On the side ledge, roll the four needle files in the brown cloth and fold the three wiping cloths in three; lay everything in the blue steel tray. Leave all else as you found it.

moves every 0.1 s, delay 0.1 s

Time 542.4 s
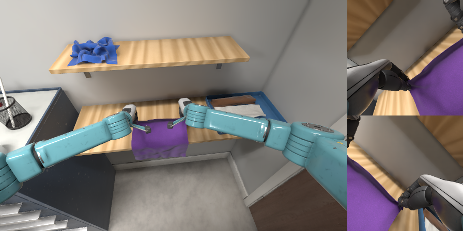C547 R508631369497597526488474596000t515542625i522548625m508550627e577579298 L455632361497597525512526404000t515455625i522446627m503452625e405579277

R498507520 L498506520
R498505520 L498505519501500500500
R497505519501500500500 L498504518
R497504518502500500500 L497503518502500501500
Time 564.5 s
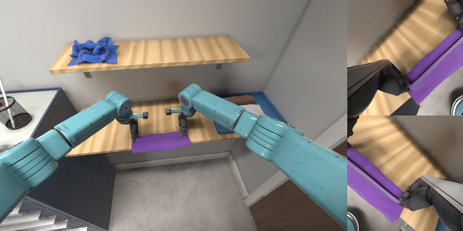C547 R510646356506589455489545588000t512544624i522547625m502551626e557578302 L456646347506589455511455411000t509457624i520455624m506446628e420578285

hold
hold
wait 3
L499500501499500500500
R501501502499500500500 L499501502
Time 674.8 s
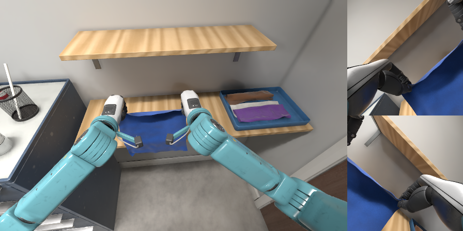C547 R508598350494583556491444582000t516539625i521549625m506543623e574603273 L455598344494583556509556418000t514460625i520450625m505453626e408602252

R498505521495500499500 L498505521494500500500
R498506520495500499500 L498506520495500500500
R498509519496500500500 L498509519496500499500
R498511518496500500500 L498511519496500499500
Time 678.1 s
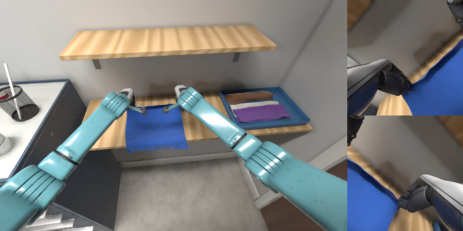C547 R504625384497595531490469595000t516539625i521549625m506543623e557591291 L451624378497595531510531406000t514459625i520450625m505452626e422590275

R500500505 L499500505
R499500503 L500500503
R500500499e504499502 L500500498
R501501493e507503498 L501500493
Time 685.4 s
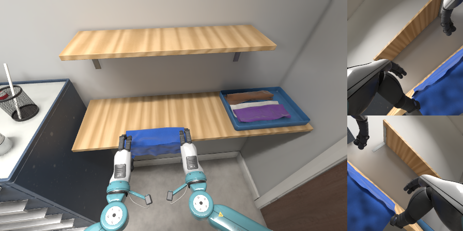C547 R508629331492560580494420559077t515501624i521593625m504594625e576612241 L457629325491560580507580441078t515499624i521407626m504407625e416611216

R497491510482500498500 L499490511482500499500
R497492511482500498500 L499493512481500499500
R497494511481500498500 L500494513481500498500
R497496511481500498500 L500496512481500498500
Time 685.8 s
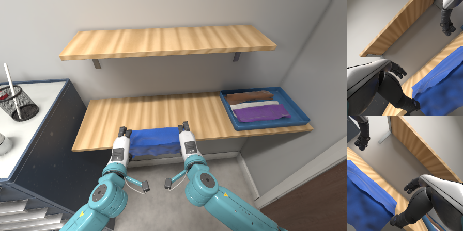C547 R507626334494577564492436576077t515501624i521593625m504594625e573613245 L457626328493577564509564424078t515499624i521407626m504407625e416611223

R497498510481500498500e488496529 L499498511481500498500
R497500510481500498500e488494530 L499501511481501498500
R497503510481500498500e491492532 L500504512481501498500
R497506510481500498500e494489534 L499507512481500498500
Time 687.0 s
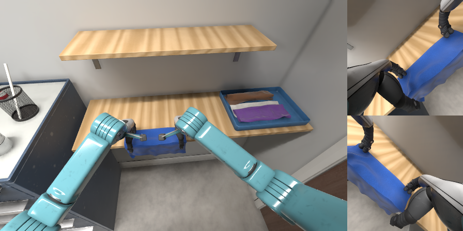C547 R504634342501600495489505599077t515501624i521593625m504594625e564602278 L456634338501600495510495401078t515499624i521407626m504407625e422604256

R500505501 L500506500
R500503502 L500503501
R500501503 L500501502
R500501506 L499501506
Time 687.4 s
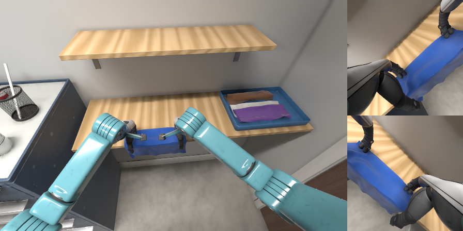C547 R504636343501600493489507599077t515501624i521593625m504593625e563602278 L456636338502600493510493401077t515499624i521407626m504407625e422604256

R499501509 L499501509i500499499
R498501511m500500501 L499501511e500494509
R498501512 L499501512e497492511
R499501513m500501501 L498501513m500500501e496492512
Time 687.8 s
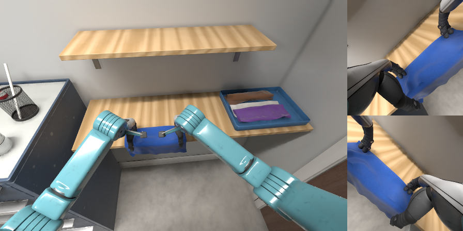C547 R504636345501600493489507599077t515501624i521593625m504593625e562601280 L456636341501600493510493401077t515499624i521408625m504407625e423603259

R499501514 L498500513e497492511
R499501514 L498501513e500493510
R499501513m500503500 L499501512e502494509
R499501512 L499501511m500498500e501494509
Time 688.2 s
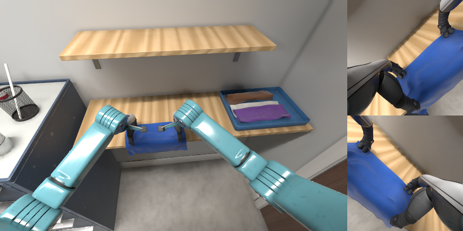C547 R503636352501600493489507599077t515501624i521593625m504592626e560599283 L455636347501600493510493401077t515499624i521407625m504408626e422600264

R499501511 L499501510e498494509
R499501508 L499501507m500497500e496494508
R499501504 L499501504e496495506
R500501502 L500501502e498497503
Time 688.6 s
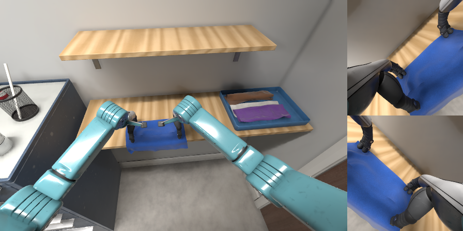C547 R503636356501600493489507599077t515501624i521593625m504593625e558597285 L455636351501600493510493401077t515499624i521407625m504408625e421597267

hold
Lm500498500
hold
hold
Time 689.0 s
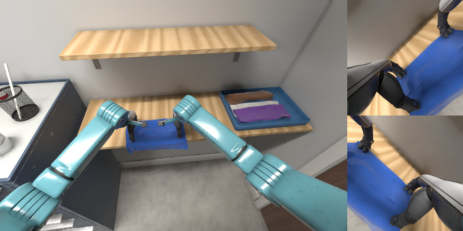C547 R503636356501600493489507599077t515501624i521593625m504593625e558596286 L455636351501600493510493401078t515499624i521407625m504407625e420597268

hold
hold
hold
hold
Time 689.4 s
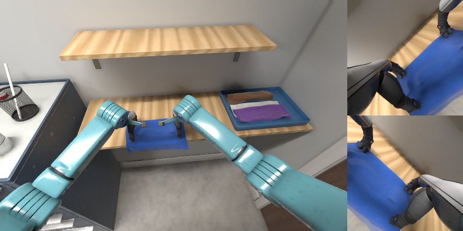C547 R503636356501600493489507599077t515501624i521593625m504593625e558596285 L455636351501600493510493401078t515499624i521407625m504407625e420597268

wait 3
R500498501 L500498501
R500495500 L500495500m501499500
R500489499502500501500 L500489499502500500500
R500485497505500501500m500499500 L500485496505500501500m500501500
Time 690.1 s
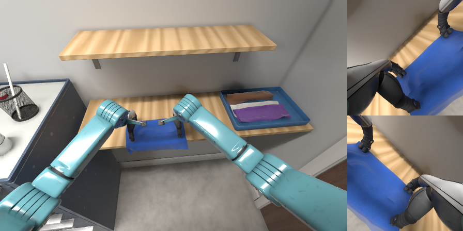C547 R503635356501600493489507599078t515501624i521593625m504594625e558596285 L455635351501600493510493401078t515499624i521407625m504406625e420596268

R501484490510500501500 L500484490510499502500
R502485484515500501500 L502484484515500502500
R503487479517500502500 L502487479517500502500
R503490477518500502500 L502490477518500502500
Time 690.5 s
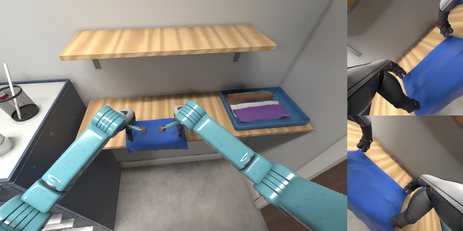C547 R504629353500600507489493599077t515501624i521593625m504594625e563600281 L455629348499600507511507401078t515499624i521406625m504406625e417599262

R504493476518500502500 L502493477518500502500
R504495476518500502500 L503495477518500502500
R504497478518500502500e519509473 L502497478518500502500
R504499480518500501500 L502499479518500501500
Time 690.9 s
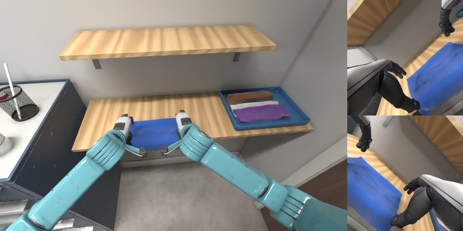C547 R505625344496594533490467594077t515501624i521593625m504593625e571606269 L456625339496594533510533406078t515499624i521406625m504407625e412605247

R503502482518500501500 L502502481518500502500e495507466
R503505483518500502500 L503505483518500502500e498506468
R503507484518500502500 L502507484518500502500e502506468
R503509485518500502500 L502509485518500502500e505505469
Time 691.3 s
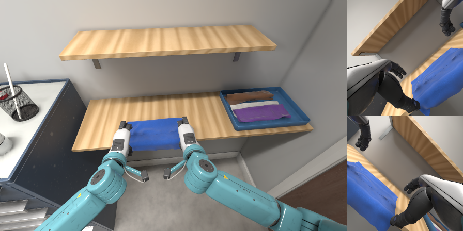C547 R507625337494580559492441580077t515501624i521593625m504593625e578609258 L457625331494581559509559420078t515499624i521406625m504407625e410608233

R502511486518500502500 L503511486518500502500e507504474
R502512488518500502500 L503512489518500502500
R502513492518500501500 L502513492519500502500
R502515496518500501500 L501515495519500502500
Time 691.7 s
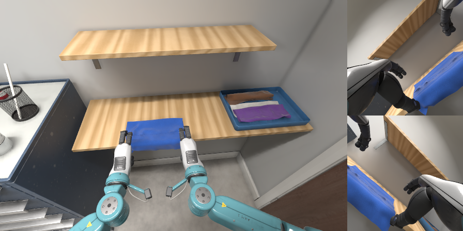C547 R508629332492562578494422562077t515501624i521593625m504593625e580610249 L458629327492562578507578438078t515499624i521406625m504407625e412610222

R502518498518500502500 L501518497518500502500
R501521498519500502500 L501520499518500502500
R500525498519500502500 L501524499518500502500
R500526499517500502500 L501526499518500502500
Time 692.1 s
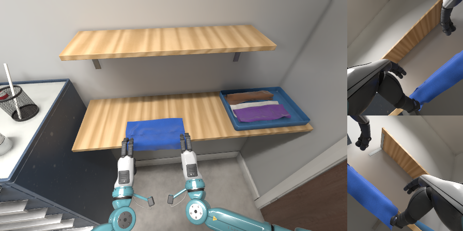C547 R508636331491539592496408539077t515501624i521593625m504593625e576611249 L458636326490539591504592461078t515499624i521406625m504407625e416611224

R500522500513499502500 L500522499514500501500
R501516500509499501500 L501516500509500501500
R501509500505500500500 L500509500504500501500
L500503500502500500500
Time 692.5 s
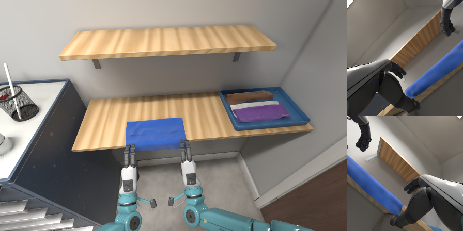C547 R508643331489521597497402521077t515501624i521593625m504593625e565612254 L458643326490521597502598479078t515499624i521406625m504407625e424613232

hold
R500500500
L499500501
R500500504 L499499505
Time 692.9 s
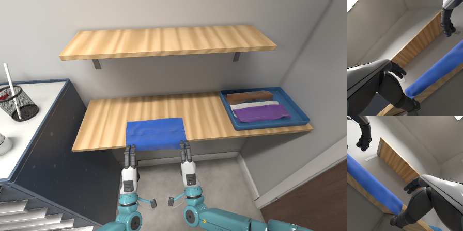C547 R508644331489521597497402521077t515501624i521593625m504593625e564612254 L458643326490520597503598480078t515499624i521406625m504407625e426613233

R499500508501500500500 L498498510
R499500513 L498498516501500500500
R499500516501500500500 L497497520
R499500519 L498497522
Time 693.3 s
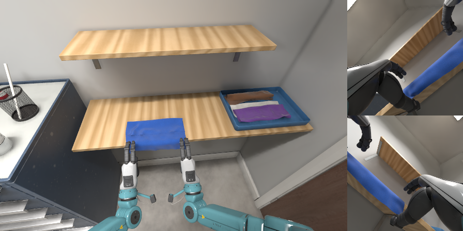C547 R508644335489520597497402520077t515501624i521593625m504593625e562612256 L458643331490520598503598481078t515499624i521406625m504407625e426612236

R498500520 L498498522
R498499516 L498498518
R499498511 L499497512
R499494505 L499494506
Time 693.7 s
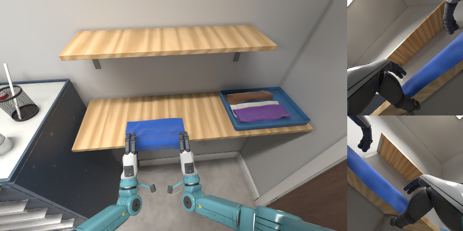C547 R507643342489519598498402519077t515501624i521593625m504593625e558611261 L457642339490519598503598481078t515499624i521406625m504407625e429611243

R500492501 L500492501
R500493495 L501492495
R501494491 L502494491
R501495489 L501495489
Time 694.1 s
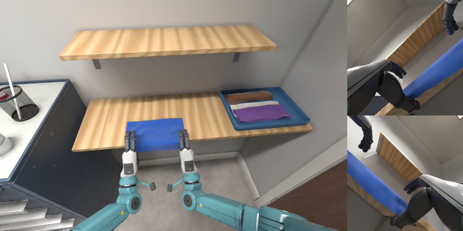C547 R507641342490520597497402520077t515501624i521593625m504593625e560611261 L457639338490520597503598480078t515499624i521406625m504407625e427611242

R500494489499500500500 L501494489499500500500
R500492491497500500500 L501494490497500500500
R500489492496500500500 L502492492496500500500
R500488494494500499500 L502491494494500500500
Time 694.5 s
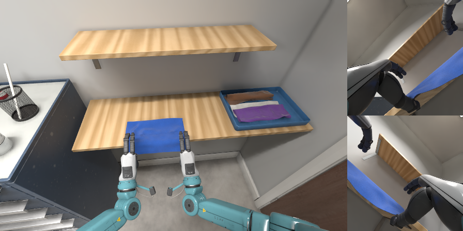C547 R507638338490523597497403523077t515501624i521593625m504593625e565611257 L458636334490523597503597477078t515499624i521406625m504407625e423611237

R499487496493500499500 L502490496493500499500
R499489497494500500500 L501492497494500499500
R499492499496500500500 L501494498496500499500
R500496500 L501497499498500500500
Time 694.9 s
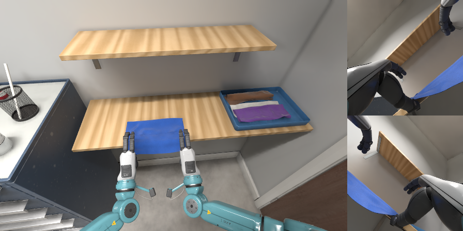C547 R507633336490531594497405531077t515501624i521593625m504593625e572611254 L458633332490531594504595469078t515499624i521406625m504407625e419611231

R500498500499500500500 L500499500
hold
hold
hold
R500501500t500506500i500495500m500496500 L500501500t500495500i500506500m500504500
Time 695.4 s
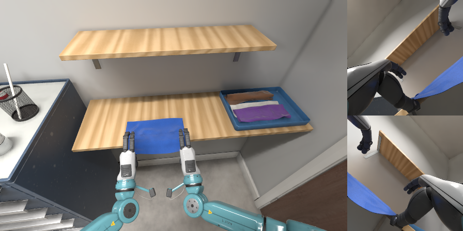C547 R507632336490533594497406533077t515501624i521593625m504593625e573611253 L458632332490532594504595468078t515499624i521406625m504407625e418611231

R500502500t500507500i500494500m500495500 L500502500499500500500t500494500i500507500m500505500
R500503499m500495500 L500502499t500494500i500507500m500505500
Rt500506500i500494500m500495500 L500502499t500494500i500507500m500505500
R500503499499500499500t500506500i500494500m500495500 L500503499t500494500i500506500m500505500
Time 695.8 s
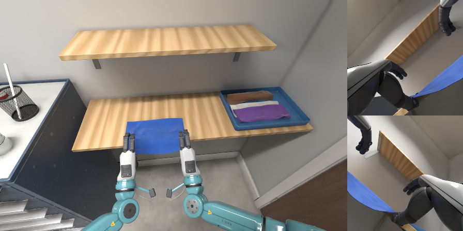C547 R507633335490533594497406533066t515507624i521588625m504588625e573611253 L458633332490533594504594467066t516494624i521414625m504411625e418611230

Rm500495500 L500503499i500506500m500505500
R500503500499500500500t500505500i500495500m500495500 L500502499499500500500t500495500i500506500m500505500
R500503499t500504500i500495500m500495500 L501502499t500496500m500505500
R500502499t500504500i500495500m500495500 L500503500t500496500i500505500m500505500
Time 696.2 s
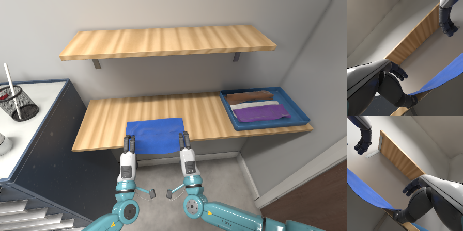C547 R507634335490534593496406534054t515513624i521581625m504582625e573611253 L458634332490534594504594466054t516488624i521421625m504417625e419611230

R500502499t500504500i500495500m500495500 L500503500t500496500i500504500m500505500
R500502500499500500500i500495500m500495500 L500502499t500496500i500504500m500505500
R500503499t500504500i500495500m500495500 L500503499499500499500t500496500i500504500m500505500
Ri500495500m500495500 L500503499t500496500i500504500m500505500
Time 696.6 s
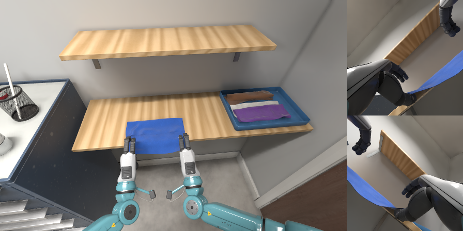C547 R507635335490535593496406535043t515517624i521575625m504576625e572611253 L458635331490534593504594466044t516483624i521426625m504424625e419612230

R500503499t500503500i500495500m500495500 L500503499t500496500i500504500m500505500
Rt500503500i500495500m500495500 Lt500496500i500503500m500505500
R500502500499500500500t500503500i500495500m500495500 L500502500t500496500i500503500m500505500
R500502500t500504500i500495500m500495500 L501503500499500500500t500496500i500503500m500505500
